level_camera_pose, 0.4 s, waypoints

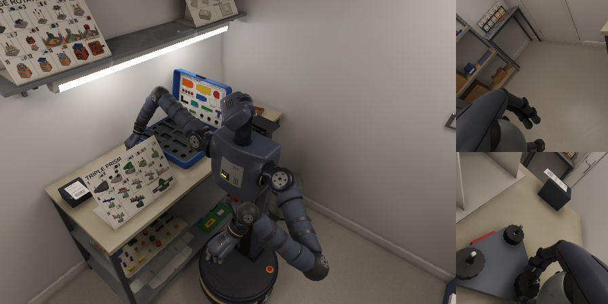R -545 1159 1358, 0 100 0, -63 0 -78, 34, tips 14 22 124, 24 71 126, 6 71 126, -10 43 56, -22 41 51. L -14 946 554, 1 100 0, 87 0 50, 21, tips 15 -29 125, 24 -65 125, 7 -65 125, -10 -41 66, -21 -39 60. Base. Camera 1192, 1 64 77, 100 -2 0
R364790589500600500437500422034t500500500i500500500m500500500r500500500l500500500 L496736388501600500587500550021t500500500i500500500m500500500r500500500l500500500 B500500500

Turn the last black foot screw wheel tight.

R364790589500600499435499424044t501494500i500506500m500507499r500500501l501499501 L497736388500600500587500550022l499500499
